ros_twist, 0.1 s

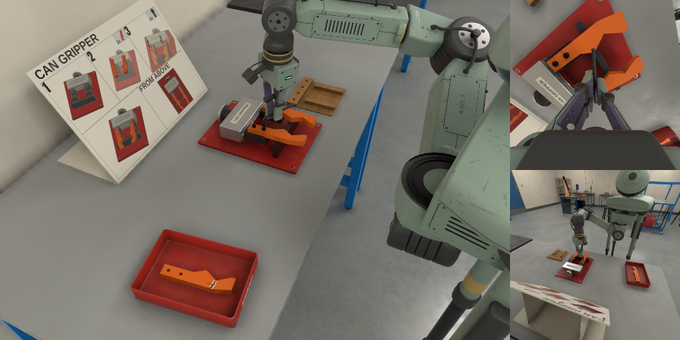R 649 -147 101, 2 0 -100, -94 35 -2, 4. Base. Camera 185 507 712, 45 -55 -71, -79 -62 -2

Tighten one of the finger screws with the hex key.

twist: {linear: {x: 0.010, y: -0.005, z: 0.000}, angular: {x: 0.01, y: 0.01, z: 0.15}}
gripper: {position: 0.000}
cmd_vel: {linear: {x: 0.000, y: 0.000}, angular: {z: 0.00}}
